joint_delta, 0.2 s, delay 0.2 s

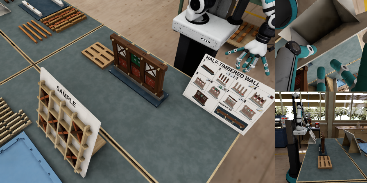R joints -83 8 130 -30 43 105, 194 383 290, 34 -1 -94, 94 0 34, 40, tips 0 -28 146, 113 -37 129, 17 23 147, -17 23 147, -113 -37 129. Torso joints 794. Base. Camera 1068 437 1007, -43 -40 -81, -68 74 -1

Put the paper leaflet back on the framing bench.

R520538506467451524501t500500500i500500500m500500500r501500500l500500500 B500500500
